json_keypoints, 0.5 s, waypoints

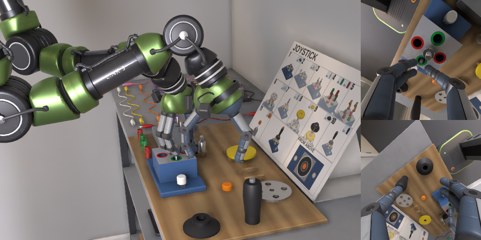R 519 -279 181, -7 4 -100, -86 50 7, 76, tips 0 -47 146, 12 46 147, -12 46 147. L 489 -72 103, -9 -12 -99, 88 46 -14, 14, tips 0 16 146, 12 -16 146, -12 -15 146. Base. Camera 272 -1111 601, 20 91 -37, 97 -23 -6
{"right": {"points": [526.8, -283.7, 300.6, 560.6, -303.7, 177.3, 477.4, -255.3, 184.5], "thumb": [0.0, -47.3, 145.6], "index": [11.5, 46.2, 146.7], "middle": [-11.5, 46.3, 146.5]}, "left": {"points": [499.5, -58.0, 221.2, 503.7, -64.5, 100.2, 473.6, -80.0, 104.8], "thumb": [0.0, 16.2, 145.7], "index": [11.5, -15.6, 146.5], "middle": [-11.5, -14.6, 146.3]}, "base": [0.0, 0.0, 0.000]}

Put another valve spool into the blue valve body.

{"right": {"points": [526.4, -283.1, 300.5, 560.3, -303.2, 177.3, 476.9, -254.4, 184.4], "thumb": [0.0, -47.6, 145.4], "index": [11.5, 46.6, 146.5], "middle": [-11.5, 46.4, 146.5]}, "left": {"points": [515.6, 0.6, 275.3, 522.5, -5.1, 154.5, 494.5, -24.0, 158.6], "thumb": [0.0, 16.3, 145.6], "index": [11.5, -14.8, 146.2], "middle": [-11.5, -15.3, 146.7]}, "base": [0.6, -0.4, 0.000]}
